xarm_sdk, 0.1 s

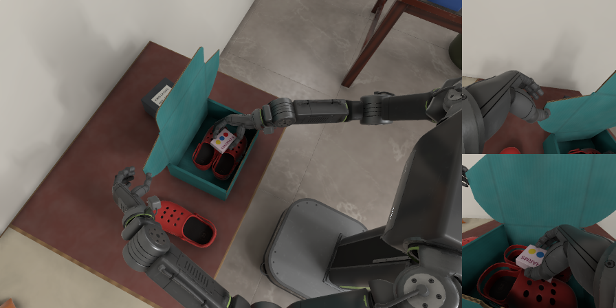R 564 -29 86, 20 71 -68, 98 -9 20, 46, tips 13 8 105, 17 65 106, 3 69 106, -11 66 102, -23 63 92. L 669 214 251, 17 -83 -53, -98 -20 0, 28, tips 13 -19 104, 18 -60 105, 3 -60 105, -10 -60 102, -23 -62 92. Base. Camera 405 340 966, 12 -36 -93, -89 -45 6
right.set_servo_cartesian([564.3, -28.8, 85.5, 163.8, -45.1, 96.2])
right.set_gripper_position(486)
right.move_thumb(13.4, 8.2, 104.6)
right.move_index(17.4, 65.3, 105.5)
right.move_middle(2.7, 68.5, 105.9)
right.move_ring(-10.9, 65.6, 101.7)
right.move_little(-23.4, 62.7, 91.8)
left.set_servo_cartesian([669.1, 214.2, 250.5, 179.9, -58.0, -78.6])
left.set_gripper_position(300)
left.move_thumb(12.6, -18.8, 104.2)
left.move_index(17.6, -59.9, 105.2)
left.move_middle(3.4, -59.8, 105.1)
left.move_ring(-10.3, -60.1, 102.2)
left.move_little(-23.1, -62.1, 91.8)
base.move(0.0, 0.0, 0.0)

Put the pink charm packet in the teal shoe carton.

right.set_servo_cartesian([564.4, -29.3, 87.8, 163.8, -45.1, 96.2])
right.set_gripper_position(532)
right.move_thumb(13.3, 6.2, 104.6)
right.move_index(17.4, 69.3, 105.5)
right.move_middle(2.7, 70.7, 105.9)
right.move_ring(-10.9, 69.6, 101.7)
right.move_little(-23.4, 66.7, 91.8)
left.set_servo_cartesian([669.0, 214.0, 250.6, 179.9, -58.0, -78.6])
left.set_gripper_position(305)
left.move_thumb(12.6, -18.4, 104.3)
left.move_index(17.6, -59.9, 105.1)
left.move_middle(3.2, -59.3, 104.9)
left.move_ring(-10.4, -59.7, 102.3)
left.move_little(-23.1, -61.9, 91.8)
base.move(0.0, 0.1, 0.0)
